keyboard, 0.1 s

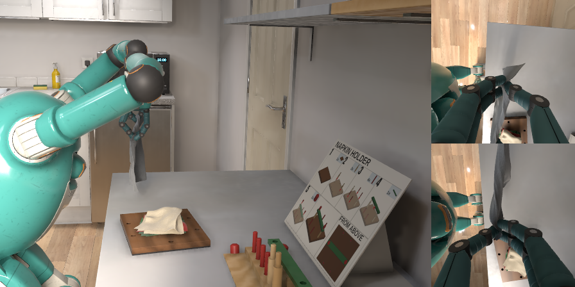R -243 322 1525, -2 99 16, 98 -1 18, 0, tips 0 -15 144, 12 -2 145, -12 -2 146. L -273 290 1692, -4 99 16, 98 1 19, 0, tips 0 7 146, 12 -3 147, -12 -3 148. Base. Camera 559, 1 22 98, 100 -3 0

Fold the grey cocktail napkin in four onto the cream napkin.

R> d4 f4 w1 L> d3 f4 w1
